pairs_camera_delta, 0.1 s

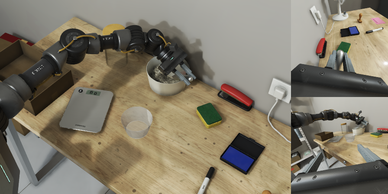R -56 352 1126, -20 -68 70, 98 -19 9, 110. L 172 -67 1506, 70 71 2, -70 69 -17, 22. Camera 2080, -1 -67 -75

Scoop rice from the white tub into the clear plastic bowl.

R: position x=+0 y=+0 z=+0 | L: position x=+6 y=+10 z=-3 rotation rx=+7.9 ry=-4.0 rz=+3.4 grip=-22
